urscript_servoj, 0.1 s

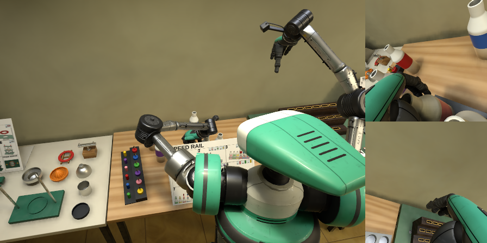R joints 137 16 -78 63 -94 106 -130, 496 -57 606, 0 0 -100, 100 -9 0, 96, tips 15 -12 123, 21 106 124, 4 106 125, -13 107 122, -28 104 102. L joints 108 51 -121 114 60 -91 131, 470 267 113, 0 -1 -100, -43 -90 1, 51, tips 14 -13 125, 24 -78 125, 6 -79 125, -10 -43 55, -22 -42 51. Torso joints 280. Base. Camera -404 235 1049, 75 7 -66, 10 -100 0
servoj([2.3880, 0.2874, -1.3686, 1.1025, -1.6350, 1.8517, -2.2618]) # right
rq_move(0) # right
set_thumb([0.015, -0.012, 0.123]) # right
set_index([0.021, 0.106, 0.124]) # right
set_middle([0.004, 0.106, 0.125]) # right
set_ring([-0.013, 0.107, 0.122]) # right
set_little([-0.028, 0.104, 0.102]) # right
servoj([1.8887, 0.8879, -2.1069, 1.9869, 1.0549, -1.5895, 2.2853]) # left
rq_move(120) # left
set_thumb([0.014, -0.013, 0.125]) # left
set_index([0.024, -0.078, 0.125]) # left
set_middle([0.006, -0.079, 0.125]) # left
set_ring([-0.010, -0.043, 0.055]) # left
set_little([-0.022, -0.042, 0.051]) # left
set_torso([0.280])
set_base([0.000, 0.000, 0.0000])

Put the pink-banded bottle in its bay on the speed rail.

servoj([2.3853, 0.2908, -1.3688, 1.1097, -1.6347, 1.8506, -2.2582]) # right
servoj([1.9234, 0.8878, -2.1187, 1.9938, 1.0804, -1.5937, 2.2791]) # left
rq_move(113) # left
set_thumb([0.014, -0.011, 0.125]) # left
set_index([0.024, -0.080, 0.125]) # left
set_middle([0.006, -0.081, 0.125]) # left
set_ring([-0.010, -0.044, 0.055]) # left
set_little([-0.021, -0.042, 0.051]) # left
set_torso([0.281])
